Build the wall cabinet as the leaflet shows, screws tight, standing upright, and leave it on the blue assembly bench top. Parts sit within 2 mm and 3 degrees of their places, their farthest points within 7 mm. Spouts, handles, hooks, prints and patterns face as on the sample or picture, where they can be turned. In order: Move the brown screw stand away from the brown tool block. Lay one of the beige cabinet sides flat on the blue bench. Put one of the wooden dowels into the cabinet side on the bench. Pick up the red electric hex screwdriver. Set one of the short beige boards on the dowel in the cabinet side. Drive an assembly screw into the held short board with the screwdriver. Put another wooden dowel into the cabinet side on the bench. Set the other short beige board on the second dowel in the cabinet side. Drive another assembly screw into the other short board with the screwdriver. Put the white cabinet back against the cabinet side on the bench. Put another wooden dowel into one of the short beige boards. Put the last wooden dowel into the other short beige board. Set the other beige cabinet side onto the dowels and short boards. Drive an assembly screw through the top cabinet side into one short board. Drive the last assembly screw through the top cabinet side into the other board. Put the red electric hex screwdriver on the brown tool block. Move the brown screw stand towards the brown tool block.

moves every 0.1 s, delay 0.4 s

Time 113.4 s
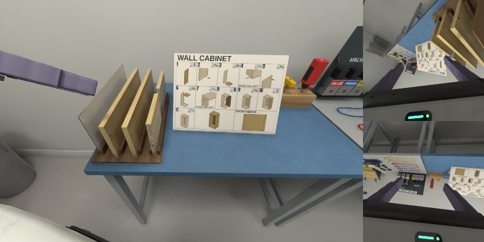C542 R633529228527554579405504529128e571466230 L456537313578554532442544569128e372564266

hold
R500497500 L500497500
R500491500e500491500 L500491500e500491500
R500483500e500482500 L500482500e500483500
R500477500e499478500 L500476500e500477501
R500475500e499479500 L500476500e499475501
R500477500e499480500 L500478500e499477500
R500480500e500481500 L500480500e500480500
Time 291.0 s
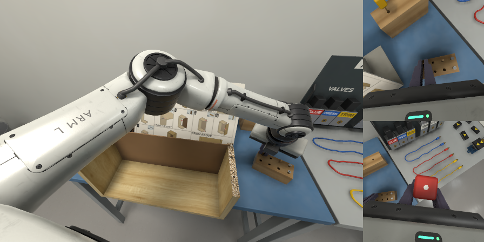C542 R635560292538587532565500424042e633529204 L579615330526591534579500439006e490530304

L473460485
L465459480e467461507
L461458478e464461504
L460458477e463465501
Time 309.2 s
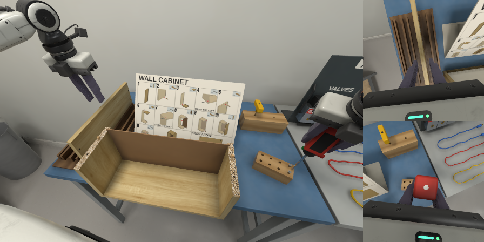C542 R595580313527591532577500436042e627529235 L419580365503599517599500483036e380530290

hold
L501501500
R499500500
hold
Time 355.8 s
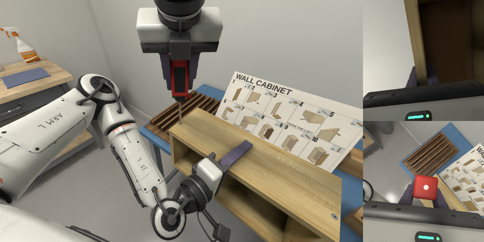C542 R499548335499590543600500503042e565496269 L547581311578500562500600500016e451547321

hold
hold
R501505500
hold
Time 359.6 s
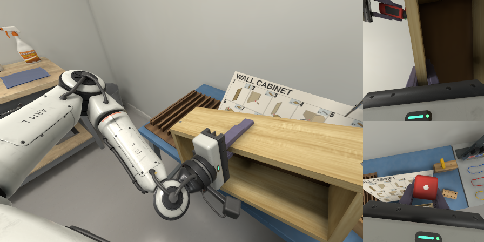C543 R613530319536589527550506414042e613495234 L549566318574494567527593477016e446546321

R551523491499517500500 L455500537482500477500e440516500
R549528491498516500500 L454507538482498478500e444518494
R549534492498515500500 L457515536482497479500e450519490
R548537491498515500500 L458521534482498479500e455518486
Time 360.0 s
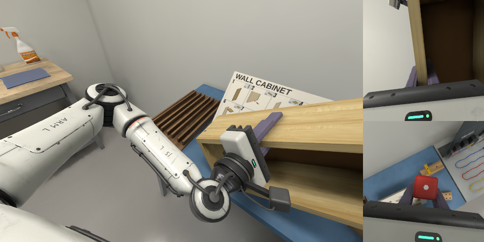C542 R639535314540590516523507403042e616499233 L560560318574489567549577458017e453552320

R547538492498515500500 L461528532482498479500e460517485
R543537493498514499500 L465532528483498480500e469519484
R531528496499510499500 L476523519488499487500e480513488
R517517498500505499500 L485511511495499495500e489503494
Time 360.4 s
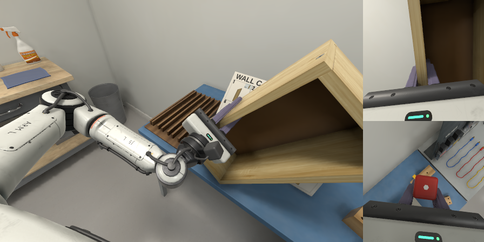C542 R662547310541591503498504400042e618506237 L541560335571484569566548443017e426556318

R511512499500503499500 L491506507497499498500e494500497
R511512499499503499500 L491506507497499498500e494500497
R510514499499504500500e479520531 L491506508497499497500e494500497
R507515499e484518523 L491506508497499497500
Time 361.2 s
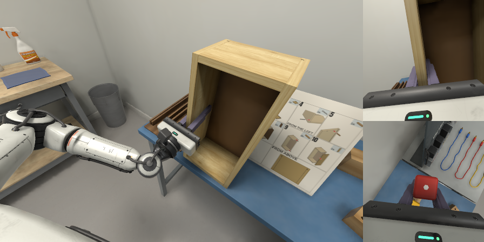C543 R686569305540591488472500404042e610522257 L522575350564482575576504435016e408563309

hold
hold
hold
R499502499500501500500 L499500500500500501528
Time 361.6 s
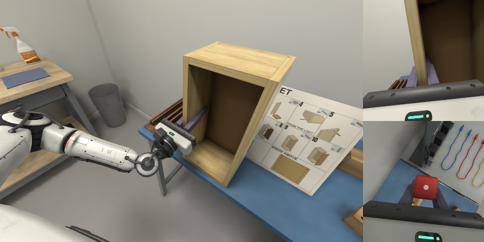C542 R687575305540591488471500404042e611524257 L520577352563481575577500436016e407563309

R497507498 L499500499
R497509498 L494502494
R498507497 L488505486499500501500
R498506499 L481508477
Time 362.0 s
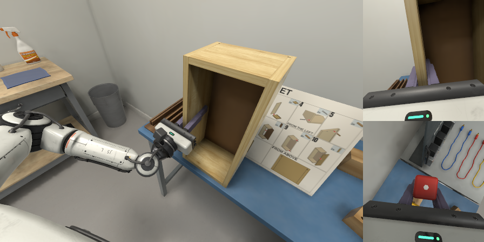C542 R687575305540591488471500404042e611524257 L520577352563481575576500436016e407563309

R499505500 L475509471e481501487
R499505500 L473509468e480500486
R500505500 L473508467e479502483
L473508467e480501483
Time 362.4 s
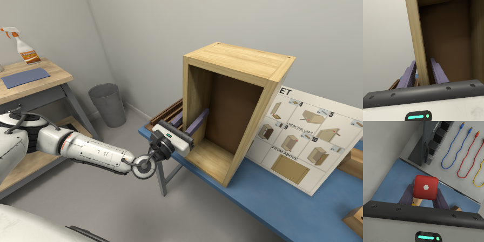C542 R686579304540591487470500405042e615524252 L517577350563482575577500436044e404564307

L475508469
L481506476
L486505483
L493503492
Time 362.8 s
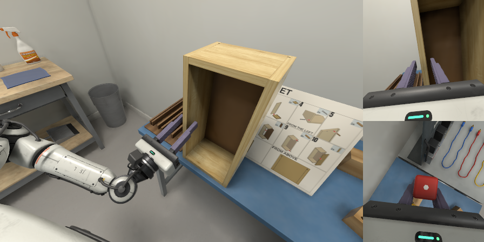C542 R686581304540591487470500405042e616525251 L506581336563482575577500436044e395564301

L498501498
hold
hold
hold
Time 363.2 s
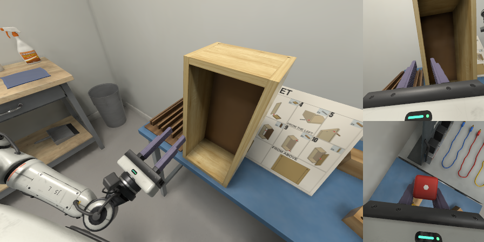C542 R686581304540591487470500405042e617525252 L497583325563482575577500436044e389564294

hold
L501501500
hold
L501500500
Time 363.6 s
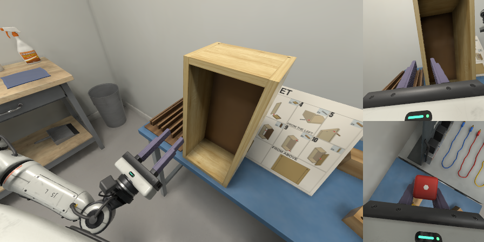C542 R686581304540591487470500405042e616525251 L496584324563482575577500436044e388564294

hold
hold
hold
hold
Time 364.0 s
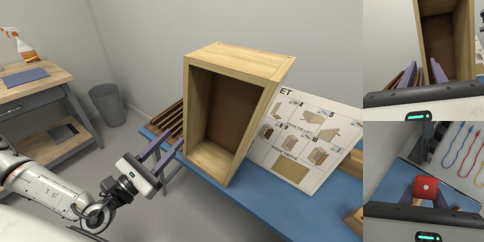C542 R686581304540591487470500405042e617525251 L496584324563482575577500436044e389564294

hold
hold
hold
hold
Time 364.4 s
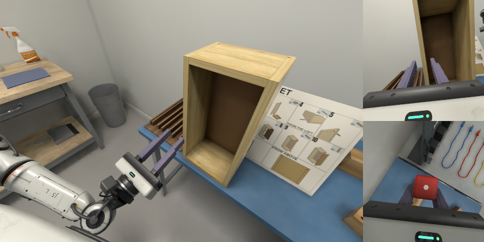C542 R686581304540591487470500405042e616525252 L497584324563482575577500436044e389564294

hold
hold
hold
hold
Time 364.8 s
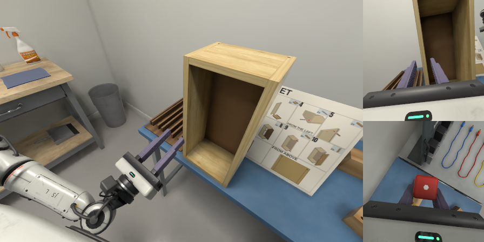C542 R686581304540591487470500405042e616525252 L497584324563482575577500436044e389564294

hold
hold
hold
hold
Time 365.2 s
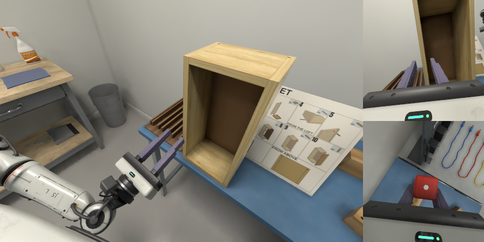C542 R686581304540591487470500405042e616525252 L497584324563482575577500436044e389564294

hold
hold
hold
hold
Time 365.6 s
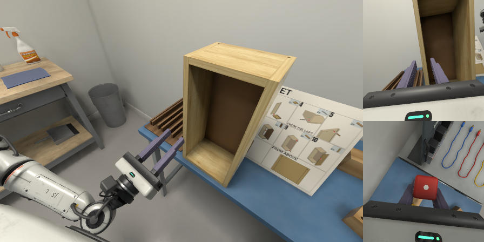C542 R686581304540591487470500405042e616525252 L497584324563482575577500436044e389564294

hold
hold
hold
hold
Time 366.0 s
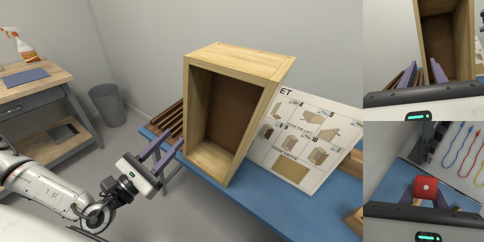C542 R686581304540591487470500405042e616525252 L497584324563482575577500436044e389564294

hold
hold
hold
hold
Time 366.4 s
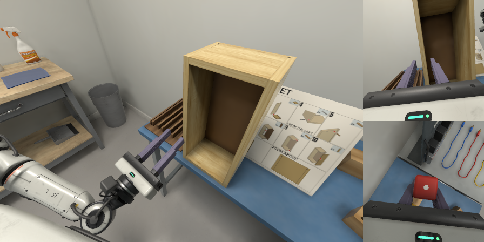C542 R686581304540591487470500405042e616525252 L497584324563482575577500436044e389564294

hold
hold
R500500501
R499498502
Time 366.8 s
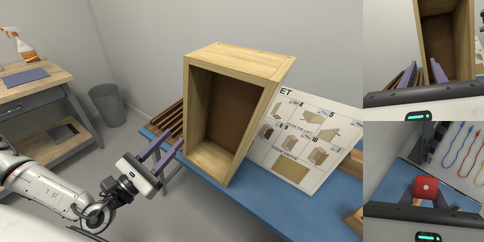C542 R686581304540591487470500405042e616525252 L497584324563482575577500436044e389564294

R499498502
hold
R500500501
R500503501
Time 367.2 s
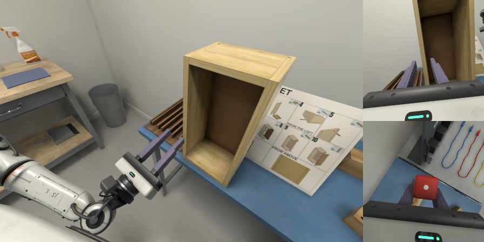C542 R686581304540591487470500405042e616525252 L497584324563482575577500436044e389564294

R500505500
R500506500
hold
R501507500
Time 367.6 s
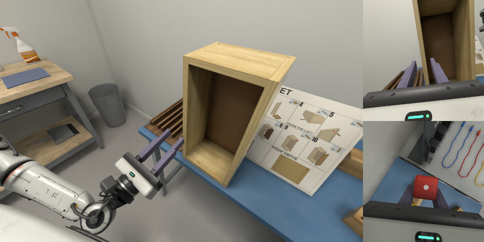C542 R686581305540591487470500405042e616525253 L497584324563482575577500436044e389564294

hold
R501507501
hold
hold
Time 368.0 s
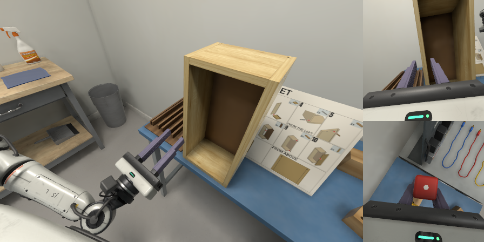C542 R686581305540591487470500405042e616525252 L497584324563482575577500436044e389564294

R500507502501500501500
hold
R498499499
R498500500
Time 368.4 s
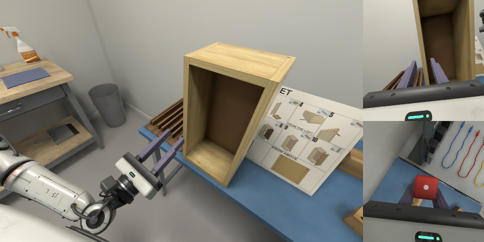C542 R686581305541590487470500405042e616525253 L497584324563482575577500436044e389564294

R499502500501500501500
R499503501502500501500
R499503501
R499503501502500501500
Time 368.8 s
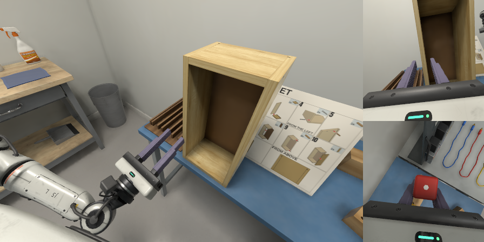C542 R686583305541591487470500405042e617526251 L497584324563482575577500436044e389564294

R499503501
R499503501
R499503501502500500500
R499503501
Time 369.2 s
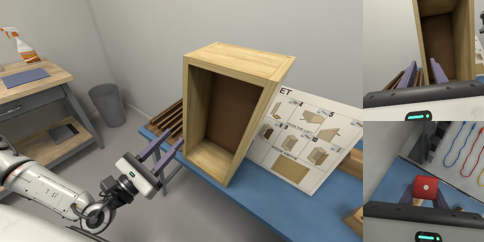C542 R686585305540591488470501405042e617526250 L496584324563482575577500436044e388564294

R499503501
R500504501
hold
R500501500
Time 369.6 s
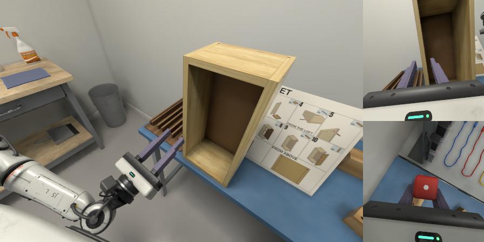C542 R686587305541591489470502405042e619526248 L497584324563482575577500436044e389564294

R500500500
R500502501
R500503501501501501500
R499503501
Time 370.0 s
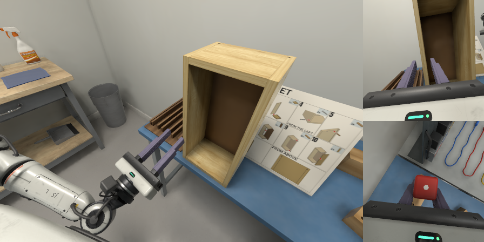C542 R686588305540591490470503405042e619527248 L496584324563482575577500436044e388564294

R499503501502500501500
R499503501
R499503501
R499503501
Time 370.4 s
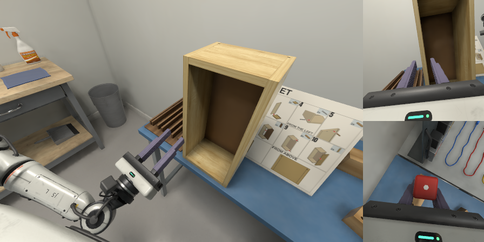C542 R686590305540591490469503405042e619528248 L497584324563482575577500436044e389564294

R499503501
R499503501
R499503500502500501500
R499503501
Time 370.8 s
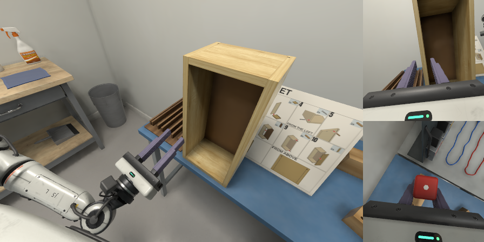C542 R686591305539592491469504405042e620528247 L497584324563482575577500436044e388564294

R500502500
R500503501
R500504501501500500500
R500503501
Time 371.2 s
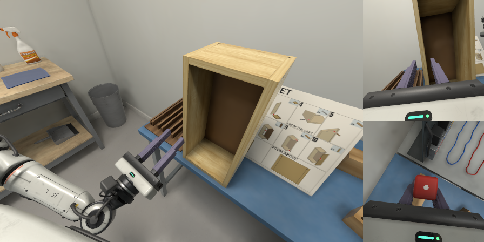C542 R686593305539592492469505405042e620529247 L497584324563482575577500436044e389564294

R500501501502500501500
R500502501
hold
R499503501501500501500
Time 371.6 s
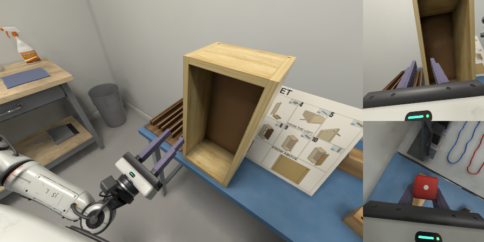C542 R686595305539592492469505405042e621529246 L497584324563482575577500436044e389564294

hold
R500504501
hold
R500504501500500501500
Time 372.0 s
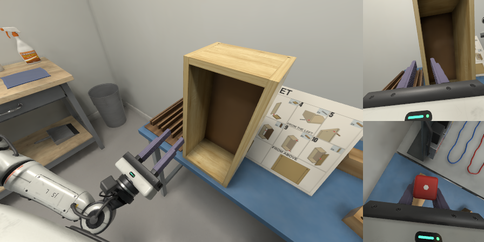C542 R686595305539592492469505405042e621530246 L497584324563482575577500436044e389564294

hold
R500503500501500500500
hold
R500502500
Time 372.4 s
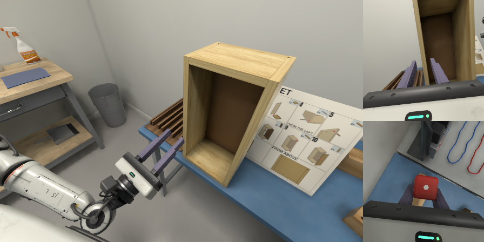C542 R686595305539592492469505405042e621530247 L497584324563482575577500436044e389564294

hold
R500503500
hold
R500504500
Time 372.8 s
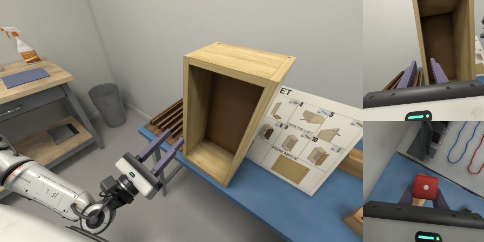C542 R686596305539592492469505405042e621530246 L497584324563482575577500436044e389564294

hold
hold
hold
R500500500500500500500
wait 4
R501501500500500500528 L485496507
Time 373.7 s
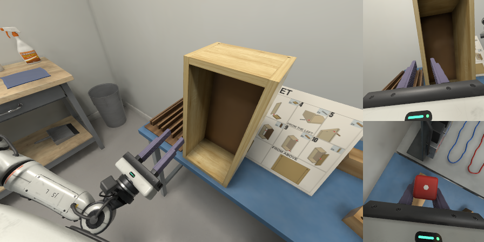C542 R686596305540591492468505405042e621530246 L497584324563482575577500436044e389564294

R500499500 L468491514
R497493500 L455488519
R493483501 L447485522
R486465503501500500500 L441484522
R480455502501501501517 L442485521
